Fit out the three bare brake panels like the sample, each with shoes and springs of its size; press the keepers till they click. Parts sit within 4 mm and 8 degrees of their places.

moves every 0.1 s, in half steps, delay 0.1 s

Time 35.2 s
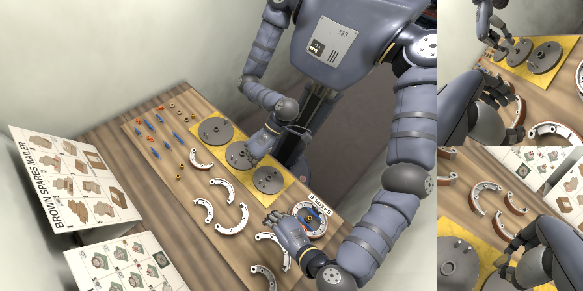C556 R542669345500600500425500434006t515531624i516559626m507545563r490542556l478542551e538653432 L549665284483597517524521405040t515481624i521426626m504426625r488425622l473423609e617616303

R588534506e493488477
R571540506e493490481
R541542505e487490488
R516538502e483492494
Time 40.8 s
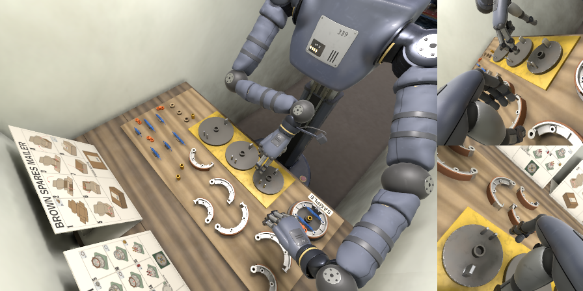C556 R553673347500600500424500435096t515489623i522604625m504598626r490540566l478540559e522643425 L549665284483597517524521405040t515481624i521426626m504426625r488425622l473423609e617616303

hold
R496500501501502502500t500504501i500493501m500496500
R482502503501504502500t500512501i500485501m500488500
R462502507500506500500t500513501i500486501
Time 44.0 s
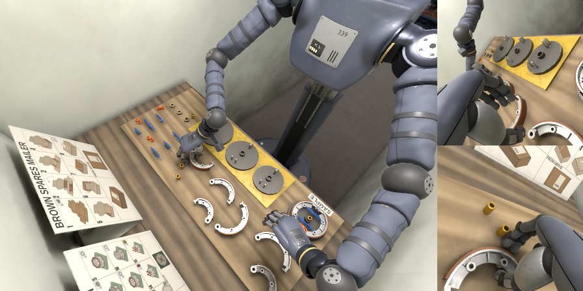C556 R478691361500600500404500471036t515522624i524572625m506573625r490540566l478540559e503636450 L549665284483597517524521405040t515481624i521426626m504426625r488425622l473423609e617616303

R502508499
hold
R500500500
hold
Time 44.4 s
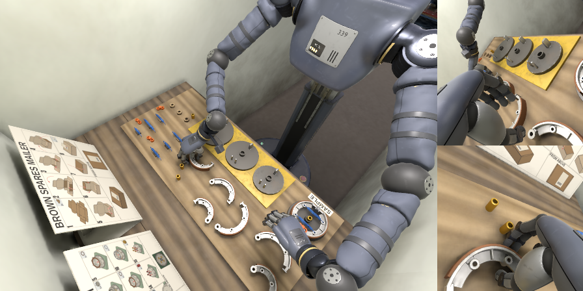C556 R478694361500600500404500471036t515522624i524572625m506573625r490540566l478540559e503637450 L549665284483597517524521405040t515481624i521426626m504426625r488425622l473423609e617616303

Rt500504500i500496500m500495500
Rt500505500i500495500
Rt500505500i500495500m500495500
Rt500504500i500495500m500495500
Rt500504500i500495500m500495500
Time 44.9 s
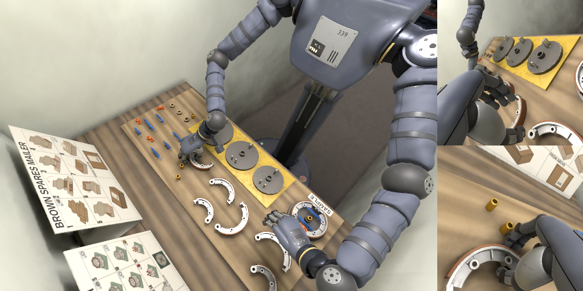C556 R478694361500600500404500471026t515526624i524567625m506567625r490540566l478540559e503637450 L549665284483597517524521405040t515481624i521426626m504426625r488425622l473423609e617616303

Rt500504500i500495500m500495500
Rt500504500i500494500m500494500
Rt500503499i500498499m500498499
Rt501512496i499495498m500495497r500501498l501500499
Rt502521493i498492497m500492496r500500497l501500497
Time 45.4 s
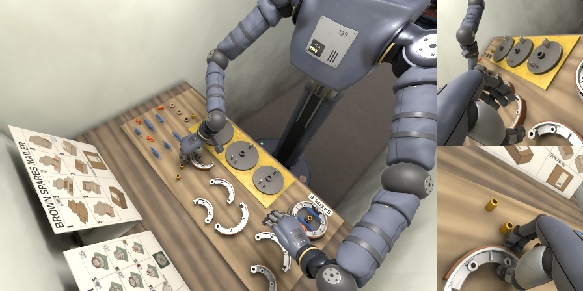C556 R478693361500600500404500471019t515528625i524563626m506562626r490540566l478540559e503637450 L549665284483597517524521405040t515481624i521426626m504426625r488425622l473423609e617616303

R500496500t502523492i498490497m500490496
R500480500500498500500i498489497m499489496r500500497
R500458500500492500500i498488496r500500497l500500498e483482507
R508438499500476500500l500500498e471472518
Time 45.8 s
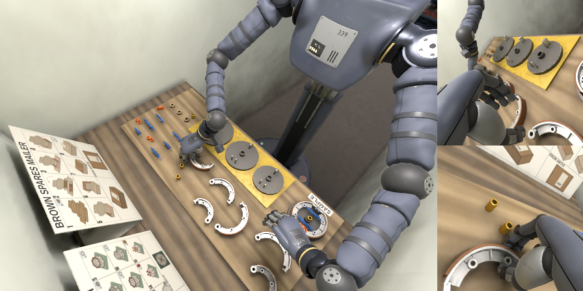C556 R478692361500600500405500470017t515531624i523563625m506562625r491540563l479540557e503637450 L549665284483597517524521405040t515481624i521426626m504426625r488425622l473423609e617616303

R516426498500460500500i499488496r500500497l500501498e465466527
R535424495500452500500
R554430494499448498500m500491496r499501497l500501498
R572450491501448497500
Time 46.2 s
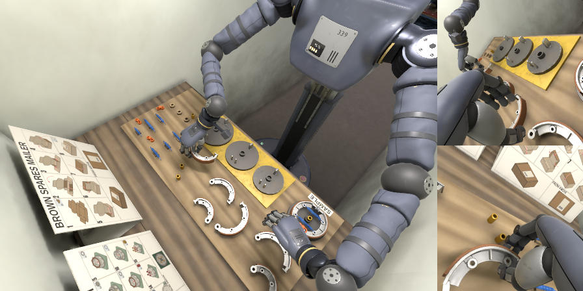C556 R482677360499600500415500447017t515530624i524563625m505562625r491540559l479540554e497630455 L549665284483597517524521405040t515481624i521426626m504426625r488425622l473423609e617616303

R584468488500448500500
R590484488500448500500r500501499l500501498
R590492488499448498500
R590498488499446498500e496492491
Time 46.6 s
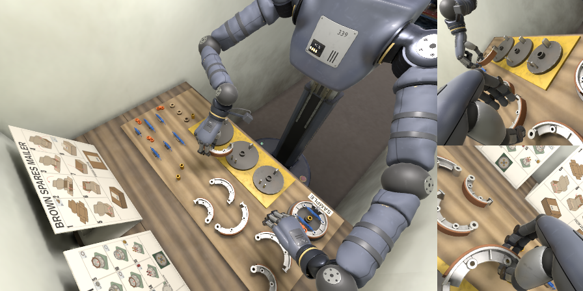C556 R499670358499600500442500419017t515530624i524562625m506562625r490541557l478541552e495628457 L549665284483597517524521405040t515481624i521426626m504426625r488425622l473423609e617616303

R593500489499446498500r500501499
R593502489502448499500
R590506488500450500500
R577514489499454498500
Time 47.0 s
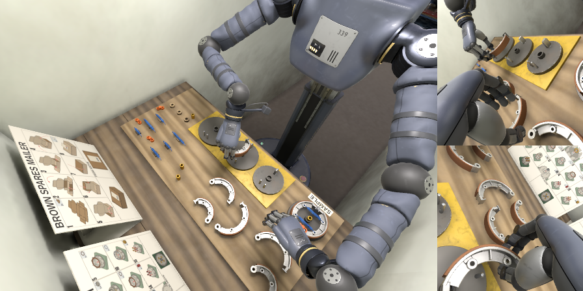C556 R519670355499600501478500402017t515530624i524562625m506562625r490542556l478542551e494627454 L549665284483597517524521405040t515481624i521426626m504426625r488425622l473423609e617616303

R562524493499460498500
R537532496499472498500
R514532499499484498500
R503522501502494499500
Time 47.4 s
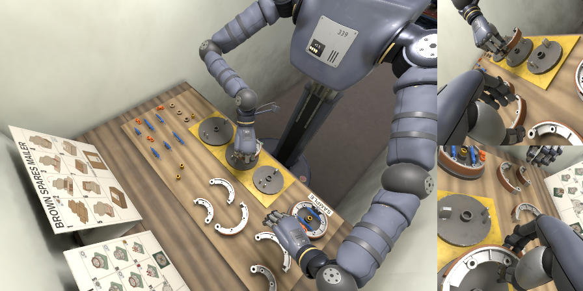C556 R532675353500600500507500400017t515530624i524562625m506562625r490542556l478542551e496628450 L549665284483597517524521405040t515481624i521426626m504426625r488425622l473423609e617616303

hold
R500500500500500500500
R500498500
hold
R498498501500498496500
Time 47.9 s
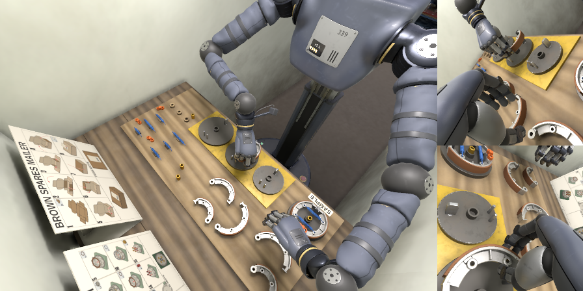C556 R532678353500600500511500401017t515530624i524562625m506562625r490542556l478542551e496629450 L549665284483597517524521405040t515481624i521426626m504426625r488425622l473423609e617616303

R497500499500496494500
R497500499500496494500
R498500501500496494500
R500502500500496496500
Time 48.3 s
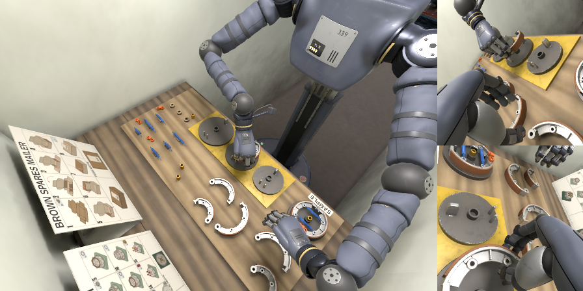C556 R532678353503600500513500401017t515530624i524562625m506562625r490542556l478542551e495628451 L549665284483597517524521405040t515481624i521426626m504426625r488425622l473423609e617616303

R500506500
R500508500
R500510500
R500510500
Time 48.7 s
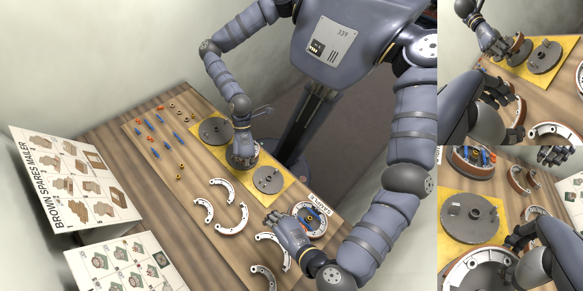C556 R532679353505600500515500401017t515530624i524562625m506562625r490542556l478542551e495628451 L549665284483597517524521405040t515481624i521426626m504426625r488425622l473423609e617616303

R501510502
R501512502
R500510500
R500506500
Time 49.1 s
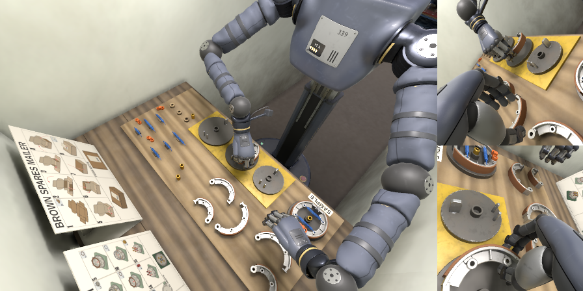C556 R532681353505600500515500401017t515530624i524562625m506562625r490542556l478542551e496629451 L549665284483597517524521405040t515481624i521426625m504426625r488425622l473423609e617616303

hold
hold
R500498500
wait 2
R500500500501498497500
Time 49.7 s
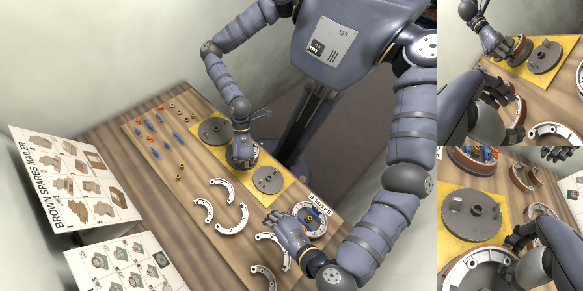C556 R532682353505600500514500401017t515530624i524562625m506562625r490542556l478542551e496629451 L549665284483597517524521405040t515481624i521426626m504426625r488425622l473423609e617616303

R500504500
R500506500
R503510501
R501510502
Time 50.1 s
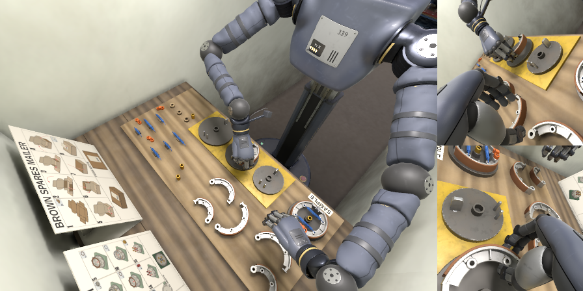C556 R532683353506600501515500401017t515530624i524562625m506562625r490542556l478542551e496629451 L549665284483597517524521405040t515481624i521426626m504426625r488425622l473423609e617616303

R500510500
R500510500
R500510500
R500510500
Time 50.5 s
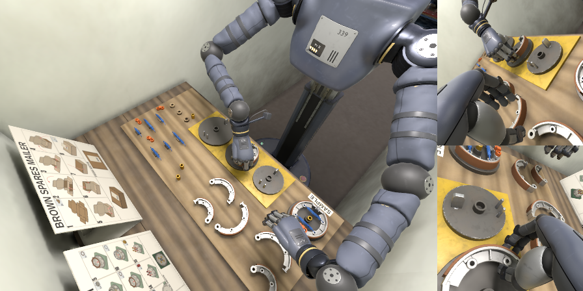C556 R532686353506600501515500401017t515530624i524562625m506562625r490542556l478542551e497630451 L549665284483597517524521405040t515481624i521426626m504426625r488425622l473423609e617616303

R500510500
R501510502e499498498
R501508502500498500500
R500504500500496500500
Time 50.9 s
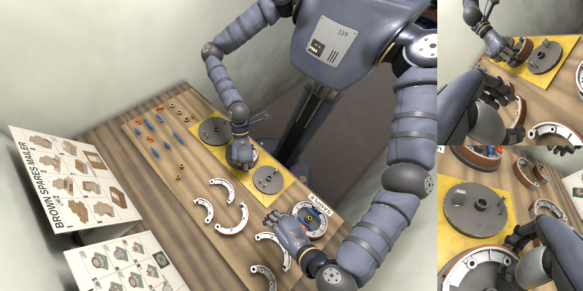C556 R532688353506600501515500401017t515530624i524562625m506562625r490542556l478542551e497631451 L549665284483597517524521405040t515481624i521426626m504426625r488425622l473423609e617616303

R501502502500494500500
R501500504500492500500
hold
hold
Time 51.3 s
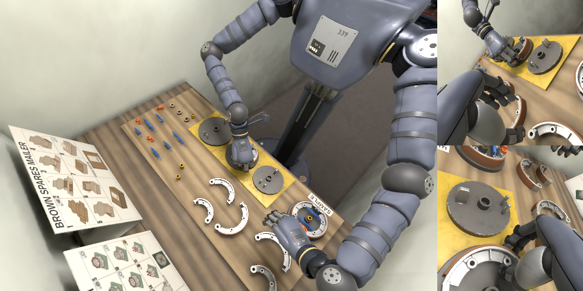C556 R532689353506600501520500402017t515530624i524562625m506562625r490542556l478542551e497630451 L549665284483597517524521405040t515481624i521426626m504426625r488425622l473423609e617616303

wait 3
Rt500511497i499494498m500496498
Rt500501500i500499500m500499500
Rt500498500i500502500m500501500
Rt500497500i500503500m500503500
Rt500497500i500504500m500504500
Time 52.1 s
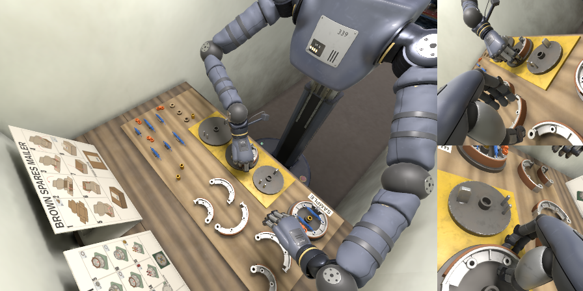C556 R532689354506600501520500402020t515528624i524564626m506563625r490542556l478542551e497630451 L549665284483597517524521405040t515481624i521426626m504426625r488425622l473423609e617616303

Rt500495500i500505500m500506500r500499502l500499501
Rt500497500r500497503l500500503
Rr500499506l500499503
Rl501498506
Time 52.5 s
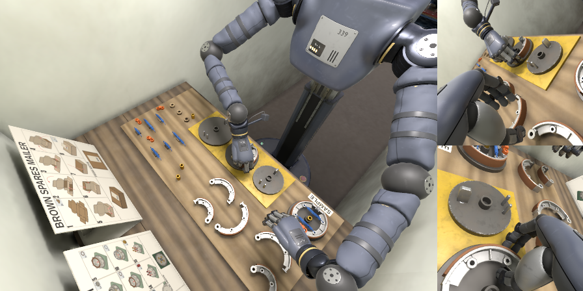C556 R532689354506600501520500402030t515524624i524569626m506569625r490540558l478541553e497630451 L549665284483597517524521405040t515481624i521426626m504426625r488425622l473423609e617616303

Rr500500504
Rm501501500l500500503
Rr500500502l500500502
R500494500r500500502
R500486500r500500502
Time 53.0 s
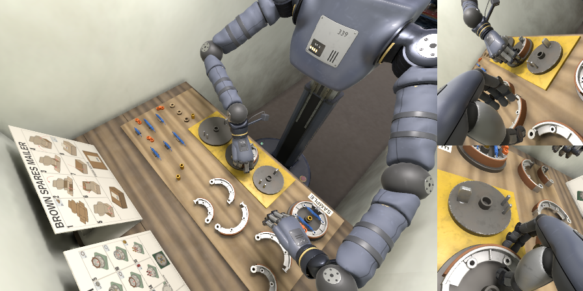C556 R532689354506600501520500402031t515524624i524570626m506570625r490540563l478540558e497630451 L549665284483597517524521405040t515481624i521426626m504426625r488425622l473423609e617616303

R500476500r500500502
R501468502
R497462499
R494458496498504501500
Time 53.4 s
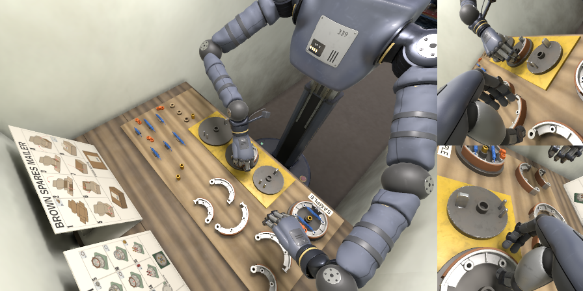C556 R532684354506600501520500402031t515524624i524570626m507570625r490540566l478540559e495628451 L549665284483597517524521405040t515481624i521426626m504426625r488425622l473423609e617616303

R478462483499510503500
R452472465500518504500
R429484451500524504500
R418494444500526504500
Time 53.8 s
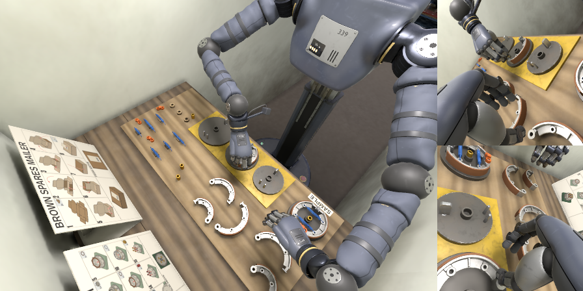C556 R527676350504600500513500401031t515524624i524570626m507570625r490540566l478540559e494626449 L549665284483597517524521405040t515481624i521426626m504426625r488425622l473423609e617616303

R420504445500524504500e501490463
R430514453500522506500
R452524465500518504500
R476532482499512503500
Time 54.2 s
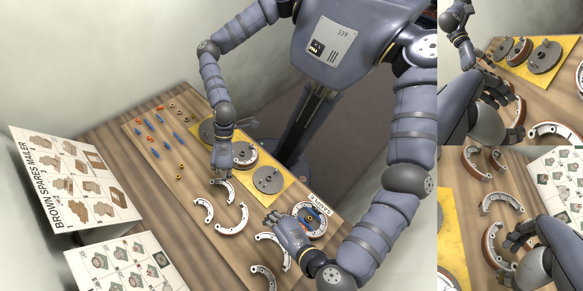C556 R510677339501600500495500400031t515524624i524570626m507570625r490540566l478540559e494624442 L549665284483597517524521405040t515481624i521426626m504426625r488425622l473423609e617616303

R491530495499506503500
hold
hold
R500500500
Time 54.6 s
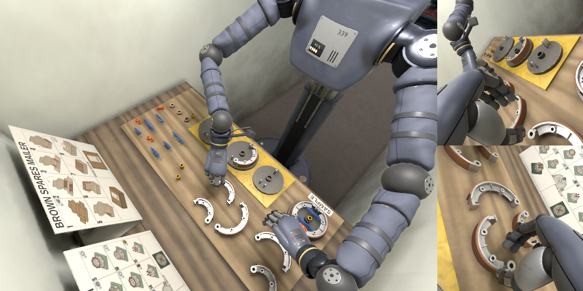C556 R507682336500600500489500401031t515524624i524570626m507570625r490540566l478540559e496626440 L549665284483597517524521405040t515481624i521426626m504426625r488425622l473423609e617616303

hold
R500510500t500498500i500503500m500502500
R499526503
R499538503t500498500
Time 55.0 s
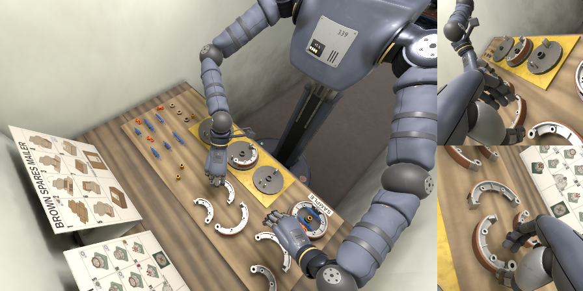C556 R506684336500600500489500401033t515523624i524571626m507571625r490540566l478540559e496626440 L549665284483597517524521405040t515481624i521426625m504426625r488425622l473423609e617616303

R498538501502500499500
R500534500t500499500
R500528500
R501520502
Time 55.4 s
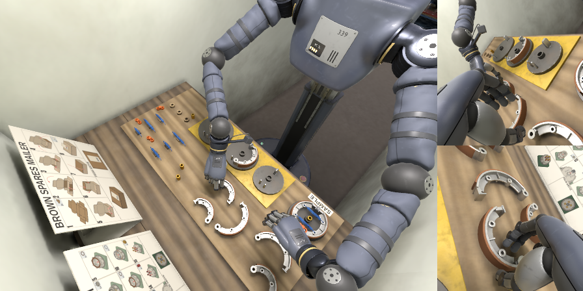C556 R506692336500600501489501401036t515522624i524572626m507572625r490540566l478540559e499629439 L549665284483597517524521405040t515481624i521426626m504426625r488425622l473423609e617616303

R501508502
hold
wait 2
Rt500504500i500495500m500496500
Rt500505500i500494500m500495500
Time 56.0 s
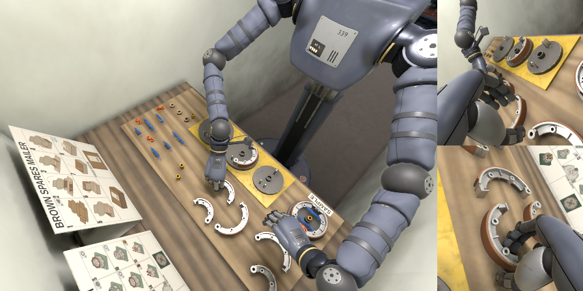C556 R506693337500600500489500401036t515521624i524572626m507572625r490540566l478540559e499630439 L549665284483597517524521405040t515481624i521426626m504426625r488425622l473423609e617616303

Rm500495500
Rt500504500i500494500m500495500
Rt500504500i500494500m500495500
Rt500504500i500496500m500495500
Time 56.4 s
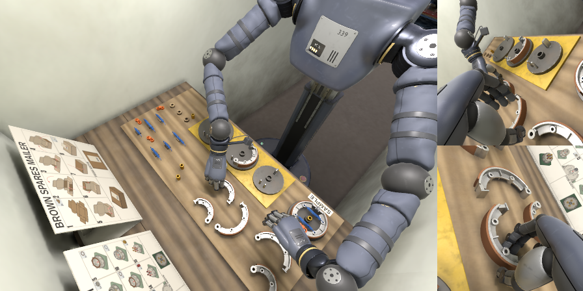C556 R506693337500600500489500401025t515526624i524566626m507566625r490540566l478540559e499630439 L549665284483597517524521405040t515481624i521426626m504426625r488425622l473423609e617616303

Rt500499500i499500499m500495500
Rt500501500i499497499m500499500
Rt501510497i499493498m499497498r500500499
Rt502519495i499489498m499494497r500500497l500500498
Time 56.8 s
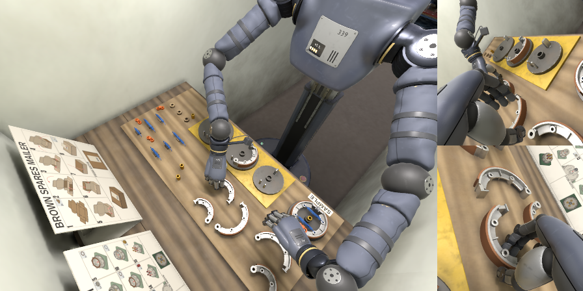C556 R506693337500600500489500401022t515526625i524564625m507562626r490540566l478540559e499630439 L549665284483597517524521405040t515481624i521426626m504426625r488425622l473423609e617616303

R500498500t502525492i498487497m499490496l501500497
R500482500500496500500t502523492i498488496r500500497
R500464500500492500500t502523492i498487495r500500497l501501498
R501452502500476500500r500500497l500500498
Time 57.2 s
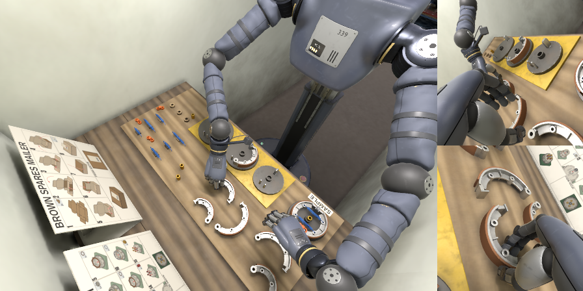C556 R506692337500600500490500400018t515529624i524563626m506562625r490540563l479540556e499630439 L549665284483597517524521405040t515481624i521426626m504426625r488425622l473423609e617616303

R501448504498460501500m500489495r500500497l500500498
R501446508498450501500
R506446515499446498500r500501497l500501498
R507448523501446497500
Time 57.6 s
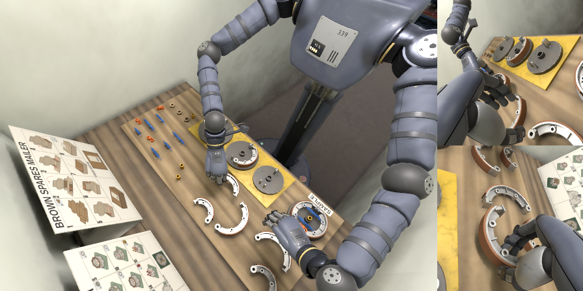C556 R507682338499600500516500401018t514529624i524562626m507562625r490540560l479540554e494622440 L549665284483597517524521405040t515481624i521426626m504426625r488425622l473423609e617616303

R510454530500446500500e480468508
R514462540500446500500t504523493r499501498l500501498
R515472548502446499500
R516482552501446497500
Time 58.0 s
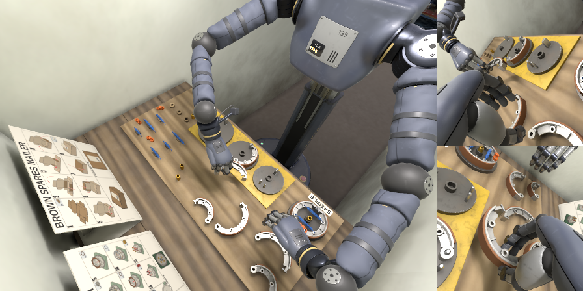C556 R509672344499600500553500415018t514529624i524562625m507562625r490541557l479541552e489616441 L549665284483597517524521405040t515481624i521426626m504426625r488425622l473423609e617616303

R516490552499446498500i497487496r500502499
R519498553500446500500
R517502554502446499500
R517508554502446499500
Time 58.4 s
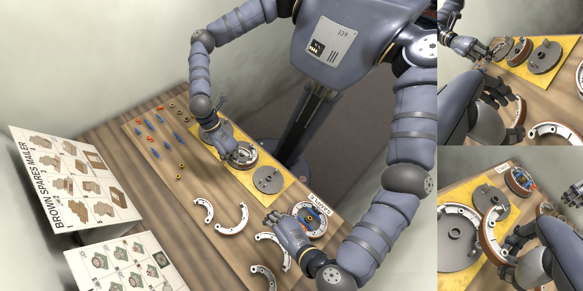C556 R513670355500600499582500443018t515529624i523562626m507562625r490543556l478542551e488615445 L549665284483597517524521405040t515481624i521426626m504426625r488425622l473423609e617616302

R516512552502448499500e499498503
R513520544502452499500e500498496
R509524533500458500500
R507528519500472500500
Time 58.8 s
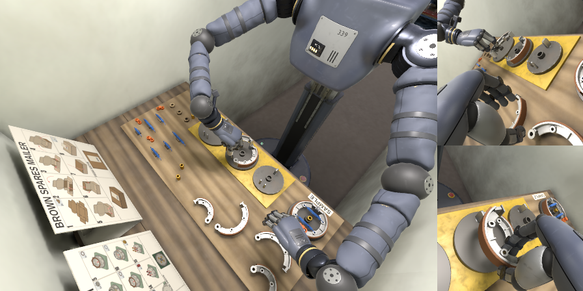C556 R516672366500600500598500478018t515529624i523562626m507562625r490543556l478542551e488615445 L549665284483597517524521405040t515481624i521426626m504426625r488425622l473423609e617616302

R503528507502484499500
R501518502502492499500
hold
hold
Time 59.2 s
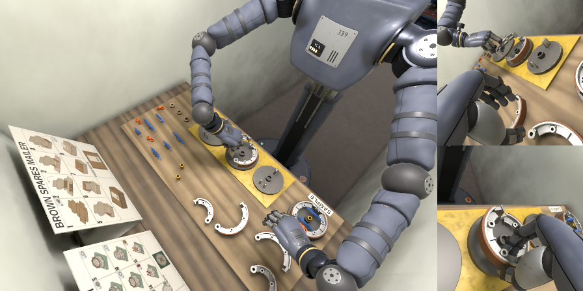C556 R517678368500600500600500493018t515529624i523562626m507562625r490543556l478542551e489617443 L549665284483597517524521405040t515481624i521426626m504426625r488425622l473423609e617616303

hold
R500498500503502501500
R501496497508504499500
R503496497514504497500
R503498497514504497500
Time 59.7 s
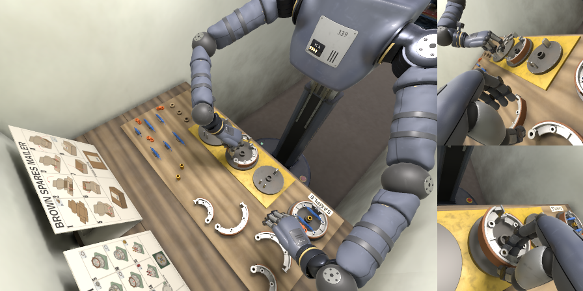C556 R517678368500600502600500492018t515529624i523562626m507562625r490543556l478542551e490617442 L549665284483597517524521405040t515481624i521426626m504426625r488425622l473423609e617616303

R503500497510504498500
R502504499506502498500
R501508502
R501510502
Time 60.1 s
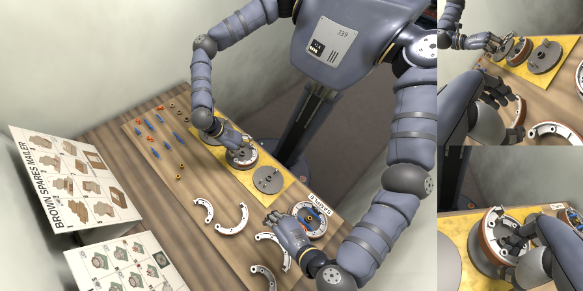C556 R517678368503599510599498490018t515529624i523562626m507562625r490543556l478542551e491617438 L549665284483597517524521405040t515481624i521426626m504426625r488425622l473423609e617616303

R500510500
R500510500
R500510500
R500510500t503523492m498490496
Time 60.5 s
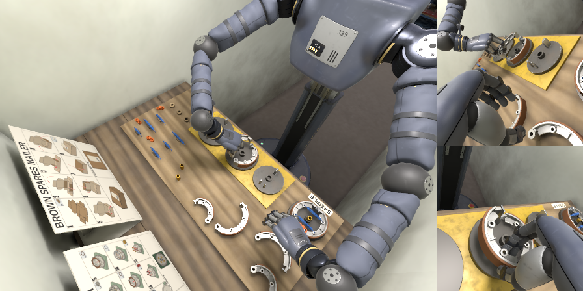C556 R517680368503599510599498490018t515529624i523562626m507562625r490543556l478542551e491618438 L549665284483597517524521405040t515481624i521426626m504426625r488425622l473423609e617616303

R501508502
hold
hold
hold
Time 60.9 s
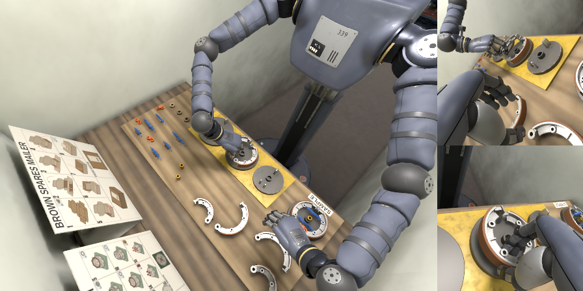C556 R518682368503599510599498490018t515529624i523562626m506562625r490543556l478542551e492619438 L549665284483597517524521405040t515481624i521426626m504426625r488425622l473423609e617616303

hold
R497500499502498499500
R497502499501496497500
R500506500
R500508500500500500500
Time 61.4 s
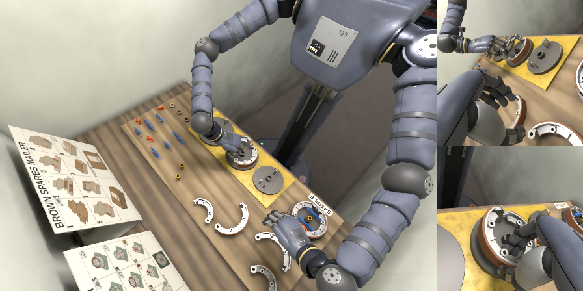C556 R517682368504599511600497491018t515529624i523562626m506562625r490543556l478542551e492619437 L549665284483597517524521405040t515481624i521426626m504426625r488425622l473423609e617616303

R500510500
R500510500
R500510500
R500510500t502522492i499487495
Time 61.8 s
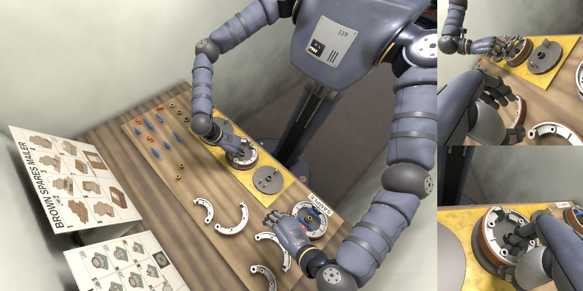C556 R517684368504599511600497491018t515529624i523562626m506562625r490543556l478542551e493620437 L549665284483597517524521405040t515481624i521426626m504426625r488425622l473423609e617616303

R500510500
R500510500
R500510500
R500508500500502500500
